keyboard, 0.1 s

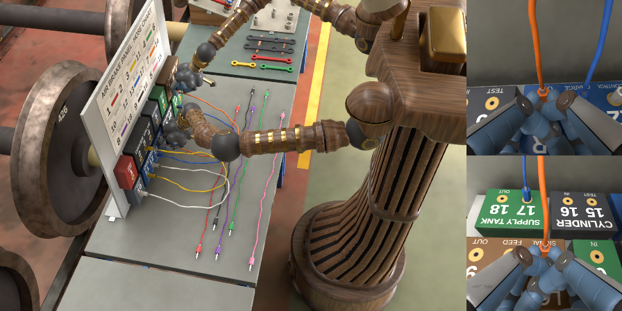R -313 1501 1637, -53 84 10, -71 -38 -60, 0, tips 0 28 133, -29 2 101, 7 14 172, -12 -7 172. L -360 1637 1431, -47 87 14, 38 34 -86, 0, tips 0 -28 134, -29 -2 101, 6 -14 172, -11 7 172. Base. Camera 1705, -3 77 64, 100 4 0

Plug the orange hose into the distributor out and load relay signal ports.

L> j1
